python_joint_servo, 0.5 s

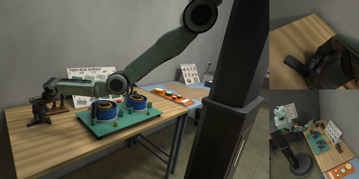R joints -40 38 47 -20 -53 35, 673 439 19, 0 0 -100, 98 21 0, 17, tips 19 38 149, 30 74 150, 9 73 150, -13 48 79. Torso joints 675. Base. Camera -247 589 503, 70 -65 -30, -66 -75 10
arm.servo_j([-0.690, 0.668, 0.818, -0.353, -0.924, 0.610])
arm.gripper.move(0.017)
arm.move_thumb(0.019, 0.038, 0.149)
arm.move_index(0.030, 0.074, 0.150)
arm.move_middle(0.009, 0.073, 0.150)
arm.move_ring(-0.013, 0.048, 0.079)
torso.move(0.675)
base.move(0.000, 0.000, 0.000)

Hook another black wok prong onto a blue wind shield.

arm.servo_j([-0.691, 0.669, 0.811, -0.357, -0.917, 0.614])
arm.gripper.move(0.000)
arm.move_thumb(0.023, 0.071, 0.136)
arm.move_index(0.028, 0.058, 0.144)
arm.move_middle(0.007, 0.058, 0.143)
arm.move_ring(-0.013, 0.049, 0.073)
